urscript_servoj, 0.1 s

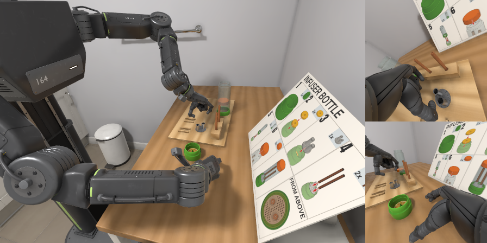R joints 37 12 -31 52 83 -64 -22, 550 -26 36, -43 57 -70, 80 60 0, 81, tips 13 -8 104, 20 86 105, 5 86 105, -8 34 55, -18 33 50. L joints 85 41 -119 107 37 -73 117, 520 202 80, 0 0 -100, -86 -50 0, 33, tips 13 -8 93, 12 -71 93, 5 -36 62, -8 -34 55, -18 -33 50. Torso joints 784. Base. Camera 621 -419 471, -24 80 -55, 97 23 -8
servoj([0.6504, 0.2083, -0.5474, 0.9125, 1.4558, -1.1239, -0.3884]) # right
rq_move(0) # right
set_thumb([0.013, -0.008, 0.104]) # right
set_index([0.020, 0.086, 0.105]) # right
set_middle([0.005, 0.086, 0.105]) # right
set_ring([-0.008, 0.034, 0.055]) # right
set_little([-0.018, 0.033, 0.050]) # right
servoj([1.4824, 0.7092, -2.0769, 1.8605, 0.6476, -1.2728, 2.0381]) # left
rq_move(150) # left
set_thumb([0.013, -0.008, 0.093]) # left
set_index([0.012, -0.071, 0.093]) # left
set_middle([0.005, -0.036, 0.062]) # left
set_ring([-0.008, -0.034, 0.055]) # left
set_little([-0.018, -0.033, 0.050]) # left
set_torso([0.784])
set_base([0.000, 0.000, 0.0000])

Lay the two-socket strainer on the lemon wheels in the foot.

set_ring([-0.009, 0.034, 0.056]) # right
rq_move(138) # left
set_thumb([0.013, -0.005, 0.098]) # left
set_index([0.013, -0.076, 0.100]) # left
set_middle([0.005, -0.037, 0.071]) # left
set_little([-0.018, -0.033, 0.049]) # left
set_base([0.000, 0.000, -0.0001])
